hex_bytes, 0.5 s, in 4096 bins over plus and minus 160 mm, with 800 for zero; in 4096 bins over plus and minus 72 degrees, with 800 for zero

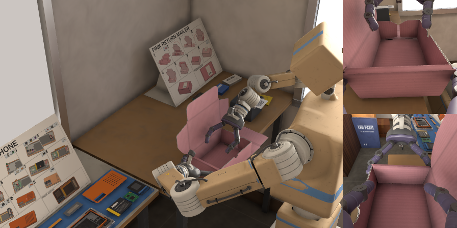R 177 1225 1560, -55 50 -66, -77 0 64, 78, tips 0 -48 146, 0 46 147. L 125 1277 1500, 59 37 72, 77 0 -64, 126, tips 0 80 142, 0 -84 140. Base. Camera 2135, 0 57 82, 100 0 0

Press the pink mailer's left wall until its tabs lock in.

4C87F12878008008007208008308008007F9800803800804800800800000800800800800800800800800800
